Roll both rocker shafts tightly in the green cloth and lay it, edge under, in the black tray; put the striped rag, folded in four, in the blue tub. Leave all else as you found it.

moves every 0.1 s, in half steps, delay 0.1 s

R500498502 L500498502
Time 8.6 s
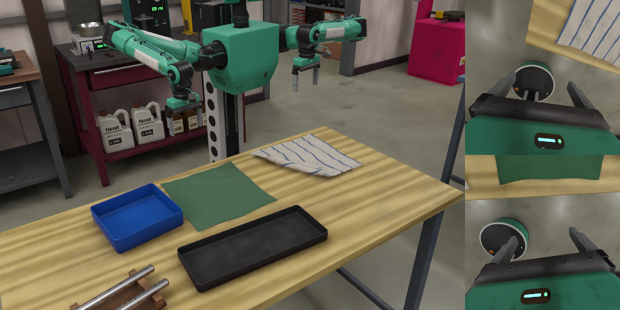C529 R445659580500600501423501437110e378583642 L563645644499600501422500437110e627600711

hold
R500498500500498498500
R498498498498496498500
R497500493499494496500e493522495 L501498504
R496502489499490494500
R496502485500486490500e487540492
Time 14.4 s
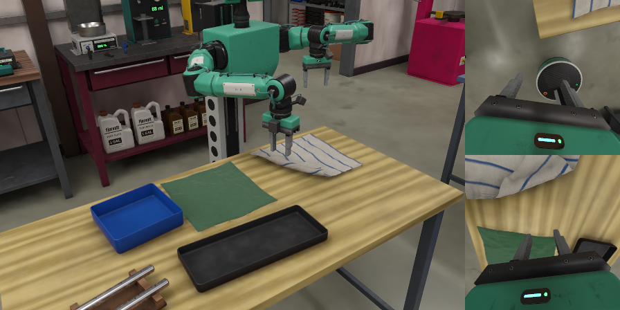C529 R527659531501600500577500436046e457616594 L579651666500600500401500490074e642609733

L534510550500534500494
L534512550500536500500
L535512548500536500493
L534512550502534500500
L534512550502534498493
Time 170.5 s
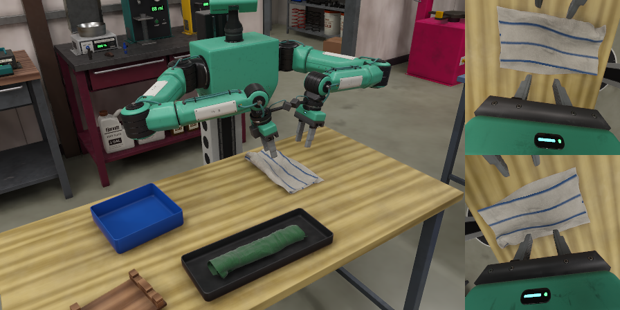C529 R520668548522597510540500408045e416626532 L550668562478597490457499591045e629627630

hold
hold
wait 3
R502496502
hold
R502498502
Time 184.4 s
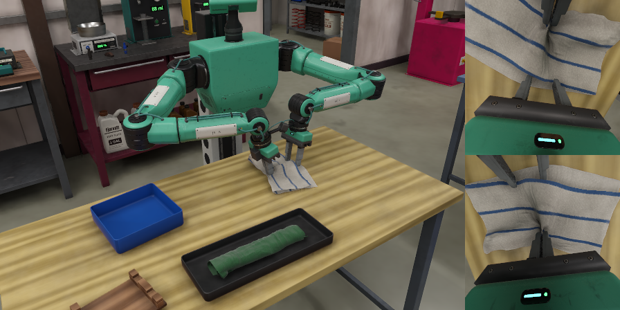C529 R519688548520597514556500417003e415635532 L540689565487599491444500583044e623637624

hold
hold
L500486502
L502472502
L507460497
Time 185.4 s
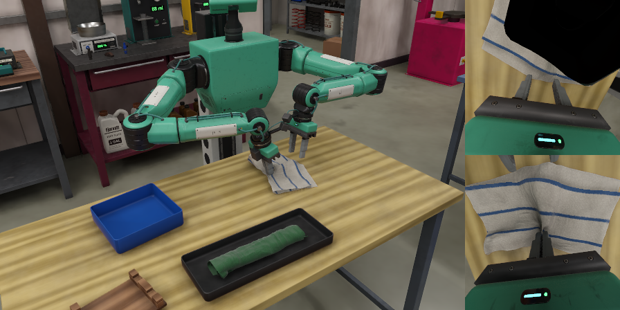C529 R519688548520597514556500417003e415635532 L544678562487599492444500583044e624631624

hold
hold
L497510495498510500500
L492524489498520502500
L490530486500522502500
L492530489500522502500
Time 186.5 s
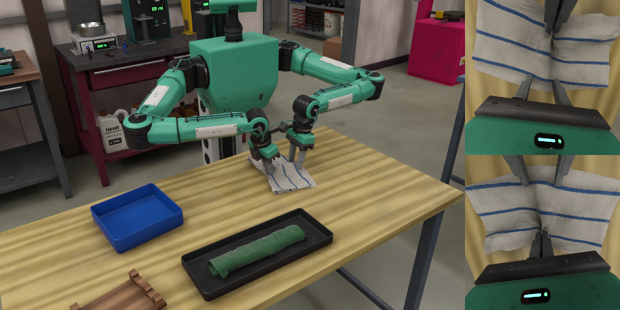C529 R519688548520597514556500417003e415635532 L541689558484599494460500592044e621637622

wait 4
L500504502
hold
hold
L500506502498498500492
L497506504
L499504506500500500490
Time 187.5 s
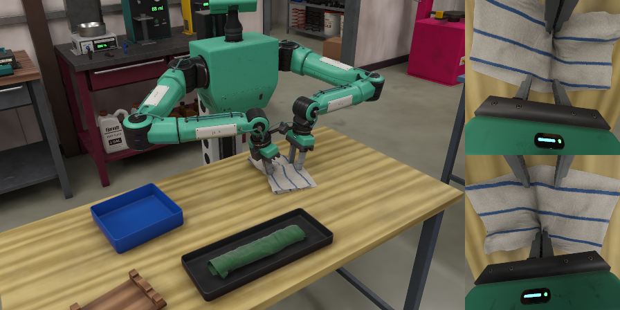C529 R519688549520597514556500417003e415635532 L541689559484599493459500591036e621637623

L497504508
L499506508500500500492
L497506508
L497504508500500500491
L496504510
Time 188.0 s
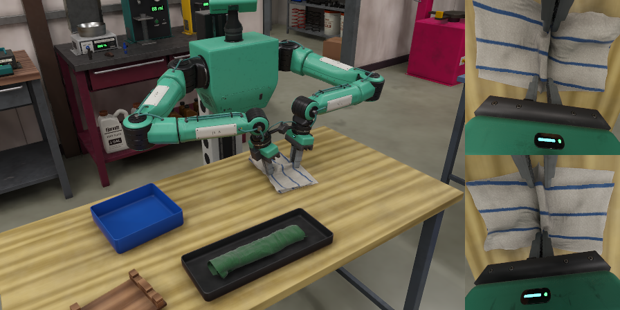C529 R519688548520597514556500417003e415635532 L541689560484599493459500591010e621638623

L499506508500500500495
L499506508500500500495
hold
L499506506
hold
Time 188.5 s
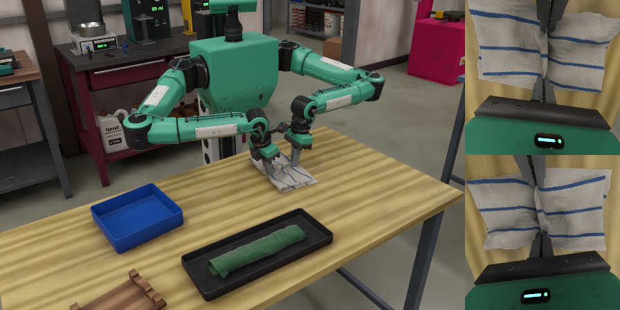C529 R519688548520597514556500417003e415635532 L540689560484598493459500591003e622638623

L499504504500500500490
hold
hold
R500490502500500500497 L501490504
R500474502 L501476504
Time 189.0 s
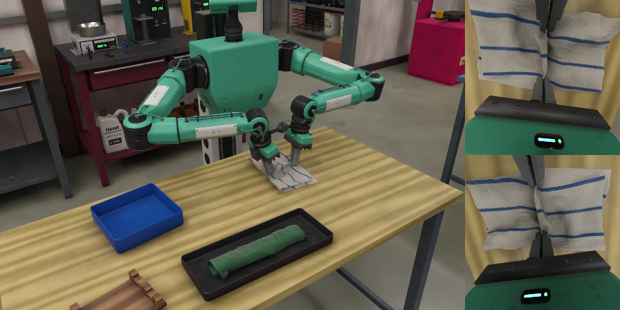C529 R519688548520597514556500417002e415635532 L540688561484598493459500591003e622637623

R500460502 L499460504
R499450504 L499450504
R499454504 L500454502
R500466502 L500466502
R500482500 L500482502
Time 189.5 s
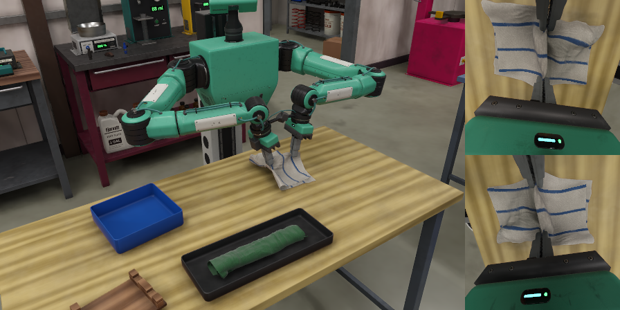C529 R519677549520597514556500417002e415631532 L540678561484598493459500591003e622632622

R500492502
hold
hold
hold
R500480502 L502478502
R500458502 L502456502
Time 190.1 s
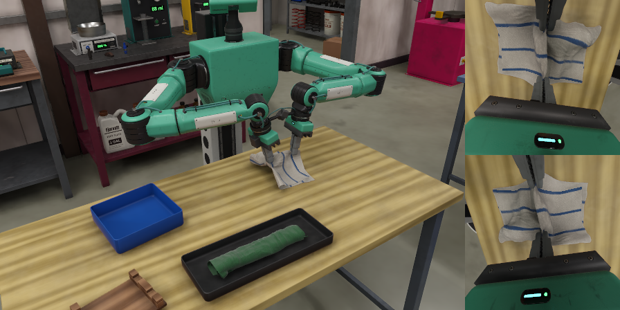C529 R519676549520597514556500417002e415630532 L540677561484598493459500591003e622631622

R500436502 L500436502
R501424504e511462496 L500424502
R501418504e511456496 L499418504e497452493
R501418508 L501418508
R502422523498502500500 L505422521498498500500
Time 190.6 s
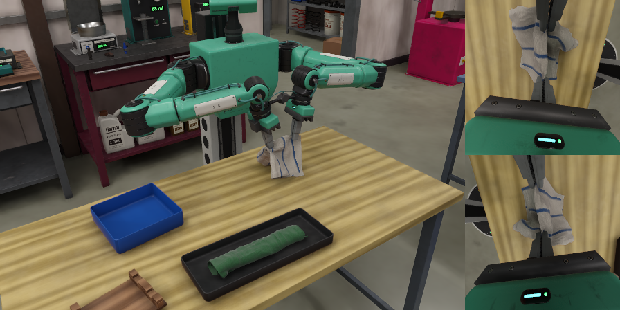C529 R519658549520597514556500417002e417620531 L540658561484598493459500591003e621620621

R506432539496504497500 L508432540494498499500
R512446563493506495500 L512444563490496500500
R513460581489508494500 L515460580488494500500
R514468587489508494500 L516468586486494500500
R512472585491508494500e541464499 L515472583488494500500
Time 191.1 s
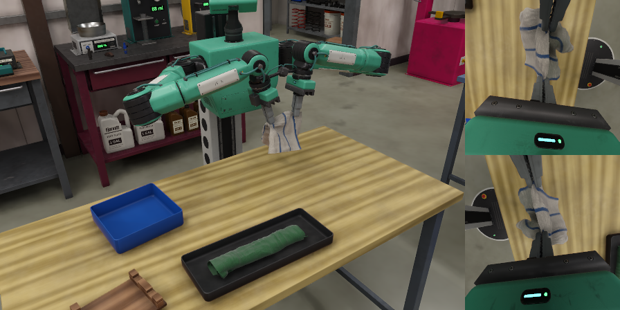C529 R522643564525597506551492415002e424611530 L543643576485598484456508589003e630614632

R509480568492506497500e536464500 L511480567492494501500
R506486548494504497500 L508486548494496501500
R502494523 L504492525496498499500
R501498508
hold
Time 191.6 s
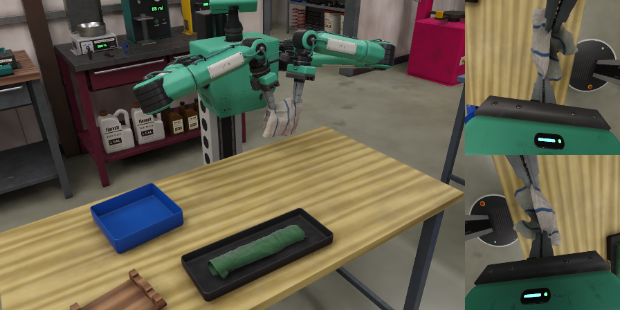C529 R524639577527596500548486413002e430605531 L546639589485596477453514587002e634612639

R498498500
hold
hold
L500498502
B499496500
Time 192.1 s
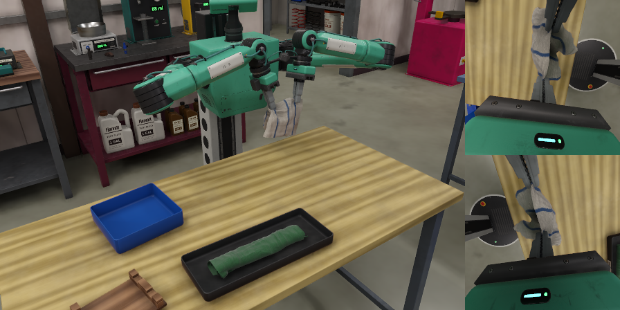C529 R524639577527596500548487413002e430605531 L545639588485596477453514587002e634612639

B498491501
B497484502
B495478503
B494471503
B493466504
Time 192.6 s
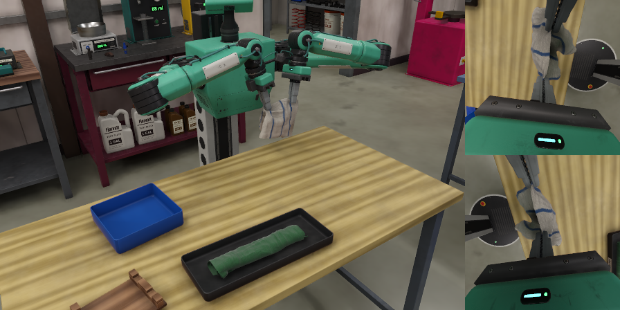C529 R517639575527596500548487414002e422605527 L539639587485596477452514587002e625612637

B492461505
B491455506
B490450506
B488446506
B487442506
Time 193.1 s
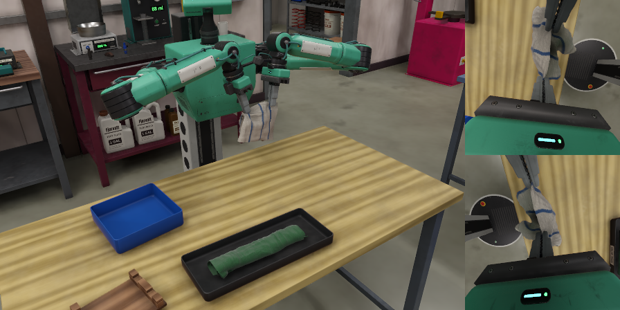C529 R496639568527596501550487414002e400605518 L517639580486596476450514586002e601612633

B487438507
B487435508
B487434508
B486431508
B485429509
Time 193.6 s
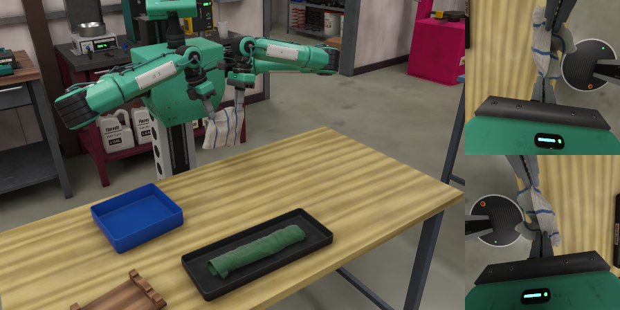C529 R465639558527596502552487416002e370605505 L486639571487596476448514584002e568612625

B485429509
B485429508
B485428508
B486429508
B486431508
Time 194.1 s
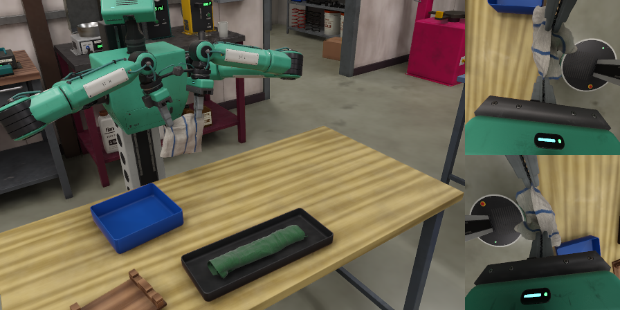C529 R430639545527596503555487418002e338605490 L451639559487596476445514583002e531612616

B486433508
B487436508
B488439508
B488442507
B488446506
